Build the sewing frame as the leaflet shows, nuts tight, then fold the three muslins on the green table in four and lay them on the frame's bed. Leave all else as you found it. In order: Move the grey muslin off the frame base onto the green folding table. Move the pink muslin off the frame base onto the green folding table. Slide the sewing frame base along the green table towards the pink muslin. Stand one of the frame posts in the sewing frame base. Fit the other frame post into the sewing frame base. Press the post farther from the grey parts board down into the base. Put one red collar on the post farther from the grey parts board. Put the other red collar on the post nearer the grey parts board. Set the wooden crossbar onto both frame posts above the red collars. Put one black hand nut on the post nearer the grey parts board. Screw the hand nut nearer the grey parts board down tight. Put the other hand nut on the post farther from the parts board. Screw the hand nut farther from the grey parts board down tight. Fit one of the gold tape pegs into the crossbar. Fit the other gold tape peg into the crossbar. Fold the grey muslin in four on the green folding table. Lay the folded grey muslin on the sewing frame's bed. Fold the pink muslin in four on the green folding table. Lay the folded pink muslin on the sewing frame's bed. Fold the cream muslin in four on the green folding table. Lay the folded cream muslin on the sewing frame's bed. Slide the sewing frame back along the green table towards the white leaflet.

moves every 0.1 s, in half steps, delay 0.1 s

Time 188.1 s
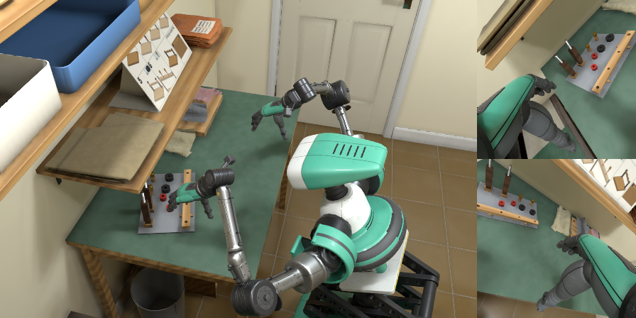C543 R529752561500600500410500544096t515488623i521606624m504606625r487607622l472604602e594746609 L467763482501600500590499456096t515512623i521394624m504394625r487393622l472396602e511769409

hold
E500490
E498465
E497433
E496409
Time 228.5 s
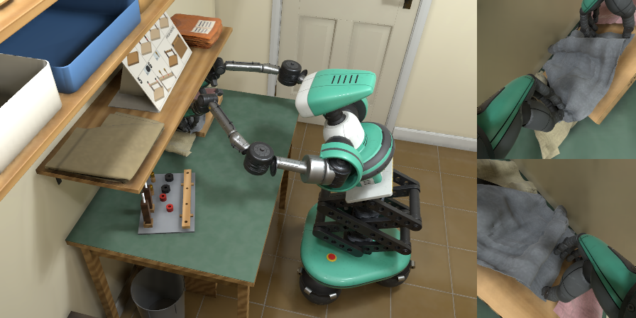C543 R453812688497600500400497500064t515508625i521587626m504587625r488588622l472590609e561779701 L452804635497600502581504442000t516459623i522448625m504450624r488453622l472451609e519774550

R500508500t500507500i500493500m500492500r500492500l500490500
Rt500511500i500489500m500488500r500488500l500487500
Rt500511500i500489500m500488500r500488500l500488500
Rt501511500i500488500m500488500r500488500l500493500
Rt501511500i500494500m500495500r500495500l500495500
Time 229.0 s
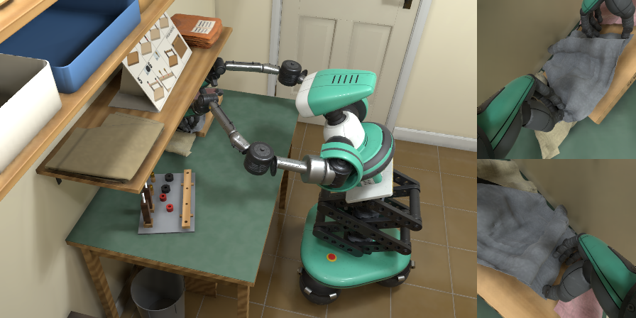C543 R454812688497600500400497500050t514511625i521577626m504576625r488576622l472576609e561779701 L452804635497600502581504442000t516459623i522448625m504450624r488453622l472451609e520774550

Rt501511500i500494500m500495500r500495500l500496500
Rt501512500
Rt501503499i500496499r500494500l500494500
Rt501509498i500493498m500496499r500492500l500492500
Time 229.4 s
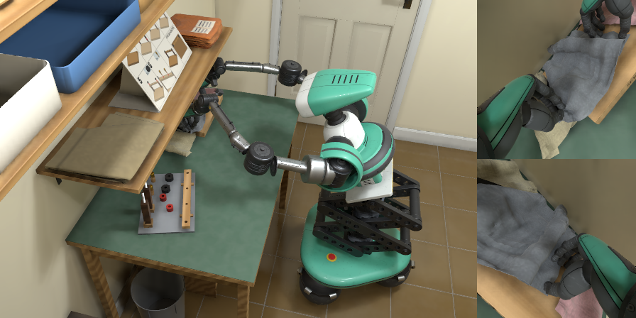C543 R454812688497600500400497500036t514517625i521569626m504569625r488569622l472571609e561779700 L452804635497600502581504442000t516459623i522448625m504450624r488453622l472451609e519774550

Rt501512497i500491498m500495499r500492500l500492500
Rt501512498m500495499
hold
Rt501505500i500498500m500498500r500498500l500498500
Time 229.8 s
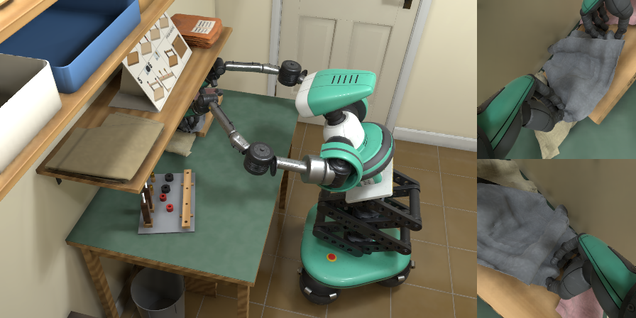C543 R453812688497600500400497500021t515526623i521560624m504564624r488560622l472562609e561779701 L452804635497600502581504442000t516459623i522448625m504450624r488453622l472451609e519774550

Rm500498500r500498500l500498500
Rt500502500r500498500l500498500
Rt500500501i500499501r500497500l500497500
Rt500499501i500500501m500499501
Rt500498501r500498500
Rt500499500i500499500m500498500r500497500l500498500
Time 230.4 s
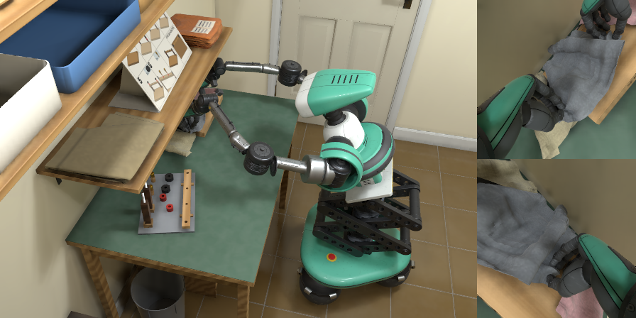C543 R453812688496600500400496500015t515529623i521558625m504561625r488556622l472558609e561779701 L452804635497600502581504442000t516459623i522448625m504450624r488453622l472451609e519774550

Rm500498500l500497500
Rt500501500i500498500m500498500
Rt501507499i500495499m500497499
Rt501515496i500492497m500495498
Rt502519495i499490497m500494498r500498500l501499500
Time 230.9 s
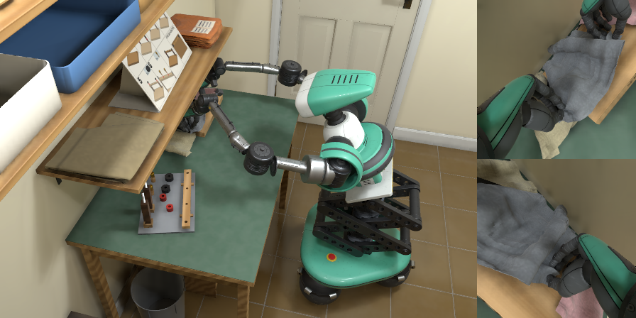C543 R453812688496600500400496500012t515529623i521556625m504558625r488553622l472555609e561779701 L452804635497600502581504442000t516459623i522448625m504450624r488453622l472451609e519774550

Rt501515495l501498500
R500500500i499493498m500496499r500498500
Rt501513495i500491497m500495499r500497500l500497500
hold
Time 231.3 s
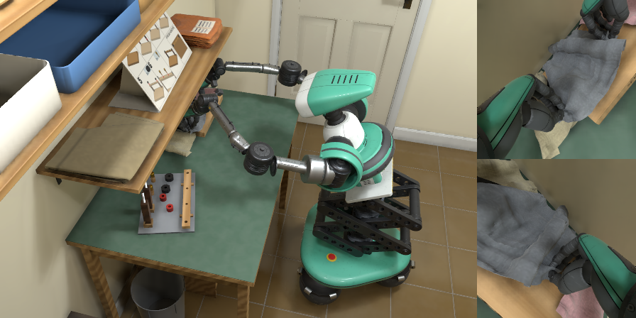C543 R453812688496600500400496500000t515538622i520552624m504554624r488551622l473553609e561779701 L452804635497600502581504442000t516459623i522448625m504450624r488453622l472451609e519774550

Rt502514496i500490497m500495499r500497500l500498500
Rt501515495i499490496m501495498l500498500
Ri498489496m501494498r500498500l500498500
Rt501516494i498488496
Rm500494498
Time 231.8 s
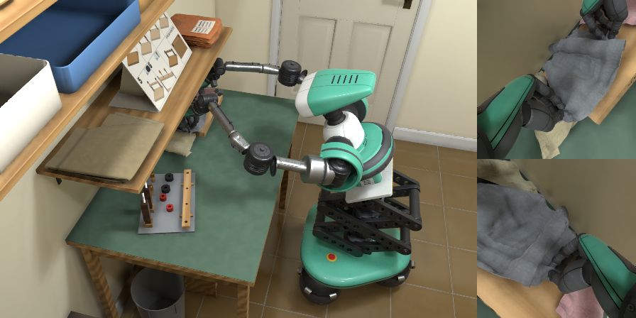C543 R453812688496600500400496500000t516537623i520552625m505552625r488548622l472549609e561779701 L452804635497600502581504442000t516459623i522448625m504450624r488453622l472451609e519774550

Rt502517494m500494498
Rt502518494i500488495
Ri500487495m500494498
R501498502t502519493i499487495
R503490501m500493497
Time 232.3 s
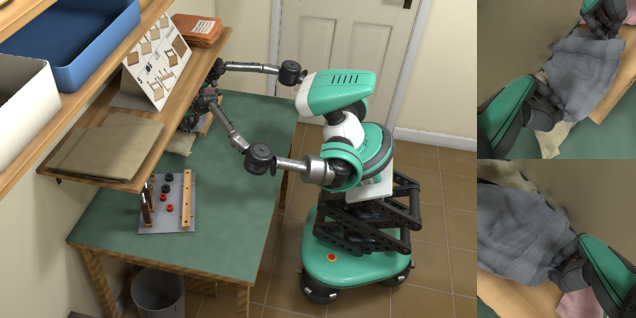C543 R453812688496600500400496500000t516537623i522551626m504551625r488547622l472549609e561779701 L452804635497600502581504442000t516459623i522448625m504450624r488453622l472451609e519774550

R504482501i497487495
R506474500t502520492i498486494m501493497
R511476500i499486494
R513482500t502521492
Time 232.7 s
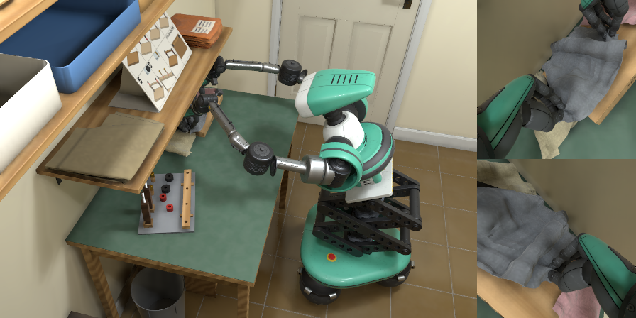C543 R454809688496600500400496500000t515536624i519550626m504550625r488547622l472549609e562778701 L452804635497600502581504442000t516459623i522448625m504450624r488453622l472451609e519774550

R516490503
R518490502
R522490501
R526492501
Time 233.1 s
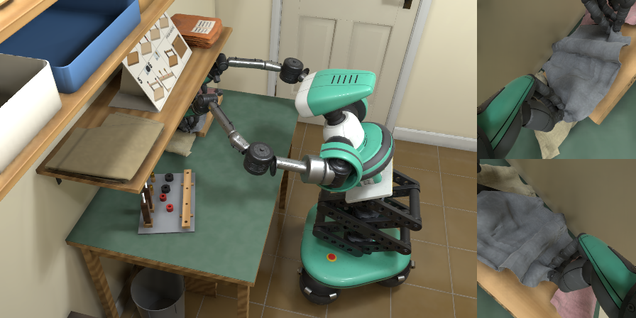C543 R457806688496600500400496500000t516536624i522550626m504550626r488547622l472549609e564777703 L452804635497600502581504442000t516459623i522448625m504450624r488453622l472451609e519774550

R529494502
R529494502
R526496501
R522498501499500498500
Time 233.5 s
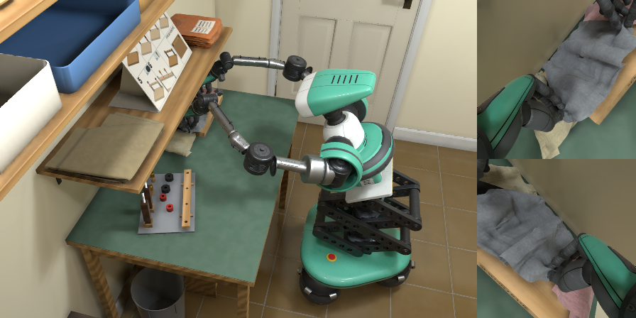C543 R462805689496600500400496501000t516536624i522550626m504550626r488547622l472549609e568777708 L452804635497600502581504442000t516459623i522448625m504450624r488453622l472451609e519774550

R513498502
R506498500
hold
hold
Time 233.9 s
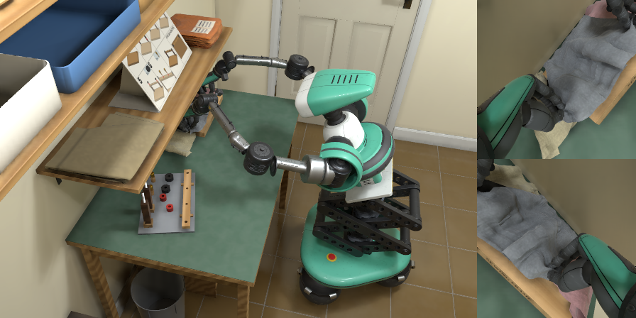C543 R465805689497600500400497501000t516536624i522550626m504550626r488547622l472549609e570777710 L452804635497600502581504442000t516459623i522448625m504450624r488453622l472451609e519774550

R500500500
Re504494501
R508500497 L508500497
R516498496 L515500495
R525498493 L524498489
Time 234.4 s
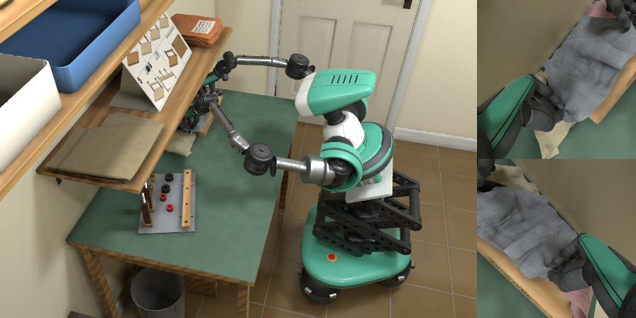C543 R466805688497600500400497500000t516536624i522550626m504550626r488547622l472549609e571776711 L453804635497600502581504442000t516459623i522448625m504450624r488453622l472451609e520774550

R531498493 L530498489
R541498489 L537498485
R547498487 L544498482
R550496486 L548498480
